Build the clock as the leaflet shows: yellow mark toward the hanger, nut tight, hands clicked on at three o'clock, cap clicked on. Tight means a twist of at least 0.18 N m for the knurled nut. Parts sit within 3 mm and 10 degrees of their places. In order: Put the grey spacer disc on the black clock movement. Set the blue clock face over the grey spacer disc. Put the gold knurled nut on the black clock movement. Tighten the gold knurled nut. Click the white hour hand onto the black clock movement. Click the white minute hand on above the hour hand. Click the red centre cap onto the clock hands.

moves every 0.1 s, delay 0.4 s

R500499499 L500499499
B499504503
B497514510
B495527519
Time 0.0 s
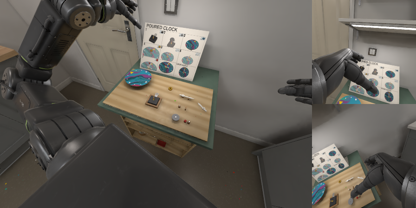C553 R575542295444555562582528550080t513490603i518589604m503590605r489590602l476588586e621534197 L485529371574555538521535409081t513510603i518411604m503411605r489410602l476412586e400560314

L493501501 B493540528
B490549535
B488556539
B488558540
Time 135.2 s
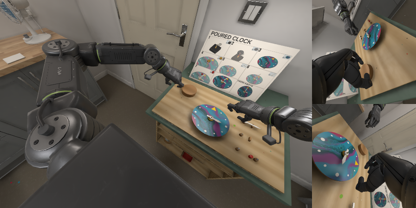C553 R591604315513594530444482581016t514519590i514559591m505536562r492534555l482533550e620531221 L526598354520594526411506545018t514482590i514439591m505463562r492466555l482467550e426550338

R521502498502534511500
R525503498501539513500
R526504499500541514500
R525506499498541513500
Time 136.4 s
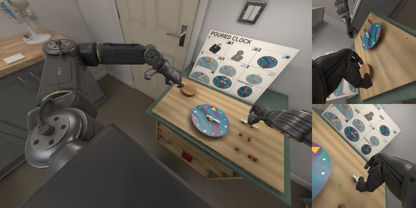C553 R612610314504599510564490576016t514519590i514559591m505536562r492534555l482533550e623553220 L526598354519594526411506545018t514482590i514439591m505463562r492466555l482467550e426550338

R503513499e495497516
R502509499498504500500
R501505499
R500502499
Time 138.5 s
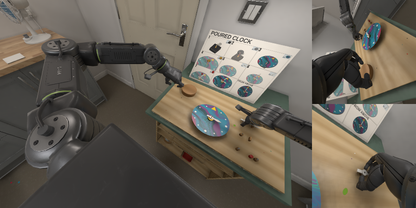C553 R615623314500600500583500556010t514524590i514555591m505536562r492534555l482533550e620555233 L526597354519594526411506545018t514482590i514439591m505463562r492466555l482467550e426550338

Rt500503500i500496500
Rt500499500i500499500
Rt500502498i500497498m500500499r500500499l501500499
Ri501497498m500500497r500500497l501500498
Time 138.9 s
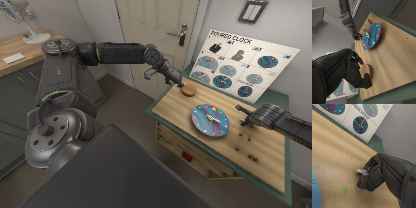C553 R615623314500600500583500556005t514526591i515551592m505536562r492534555l482533550e620555233 L526597354519594526411506545018t514482590i514439591m505463562r492466555l482467550e426550338

Rt501504498i501496498
R500498499m500500497l500500498
R500496499m500500497r500500498l500500498
R500493499i500496499r500500498
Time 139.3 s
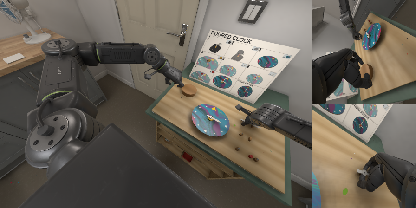C553 R615623314500600500583500556005t514526590i515550591m506536561r492534554l482533549e620555233 L526597354519594526411506545018t514482590i514439591m505463562r492466555l482467550e426550338

R499491499m500500497r500500498l500500498
R499490499r500500498
R500490499
R500492499t500504499i501496498m500501498r499501498l500501499
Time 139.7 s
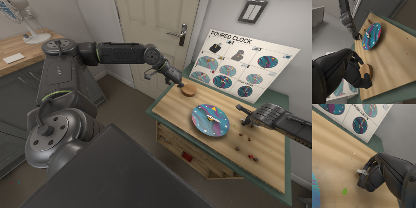C553 R615622314500600500583500556004t515526590i515550591m506536557r492534551l482533547e620554232 L526597354519594526411506545018t514482590i514439591m505463562r492466555l482467550e426550338

R500494499
hold
hold
Rr500501499l500501499
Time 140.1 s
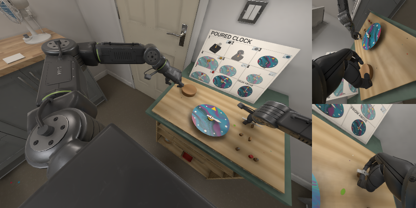C553 R615619314500600500583500556004t515526590i515550592m506537555r492534549l482533545e620553232 L526597354519594526411506545018t514482590i514439591m505463562r492466555l482467550e426550338

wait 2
R497492499500496500500
R493484499500491500500e502488493
R486478499501482500500
R478477500501474500500
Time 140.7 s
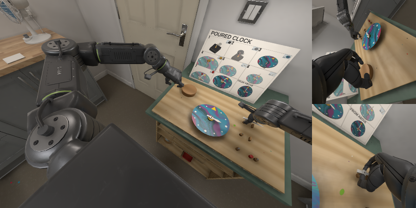C553 R615619314500600500583500556004t515526590i515550592m506537554r491535548l482535544e620553232 L526597354519594526411506545018t514482590i514439591m505463562r492466555l482467550e426550338

R468480501501466500500
R459483501501460500500
R453487502502457500500e501491493
R449491502502455500500
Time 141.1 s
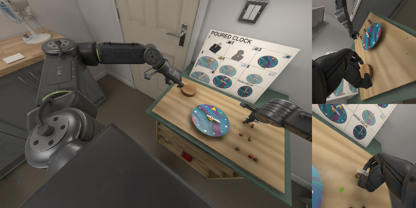C553 R611613314500600501572499570004t515526590i515550592m506537554r491535548l482535544e621549229 L526597354519594526411506545018t514482590i514439591m505463562r492466555l482467550e426550338

R448495502502455500500
R447498501501455500500
R450501501501456499500
R454504501502458499500
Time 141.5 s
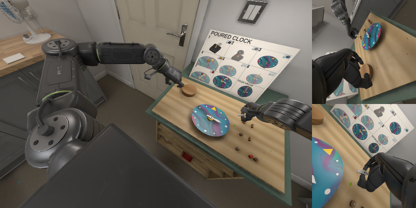C553 R596608315500600502531498595004t515526590i515550592m506537554r491535548l482535544e622546226 L526598354519594526411506545018t514482590i514439591m505463562r492466555l482467550e426550338

R462505501502463500500e495497516
R471506501502469500500e494498517
R481506501501478500500
R488507500501486500500
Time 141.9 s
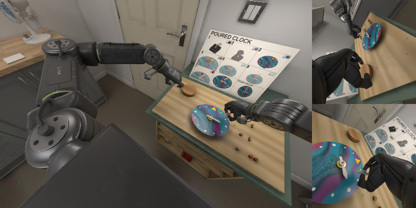C553 R581608316501600503485497599004t515526590i515550592m506537554r491535548l482535544e621545229 L526598354519594526411506545018t514482590i514439591m505463562r492466555l482467550e426550338

R494505499500493500500
R497503499500496500500
hold
R499500499
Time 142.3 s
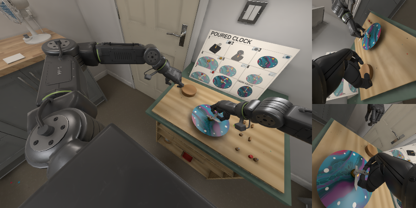C553 R571610317500600505451496587004t515526590i515550592m506537554r491535548l482535544e619545234 L526598354519594526411506545018t514482590i514439591m505463562r492466555l482467550e426550338

hold
hold
hold
hold
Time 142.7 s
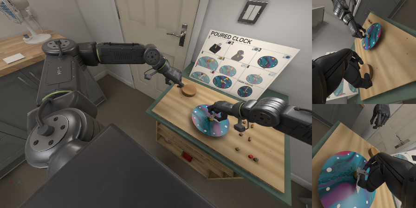C553 R570611317500600505448496585004t515526590i515550592m506537554r491535548l482535544e619545234 L526598354519594526411506545018t514482590i514439591m505463562r492466555l482467550e426550338

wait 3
R499500498502500501500
R499500498503500502500
R499501498503500502500
R499502499503500502500
R499503499
R499504499
R500503499
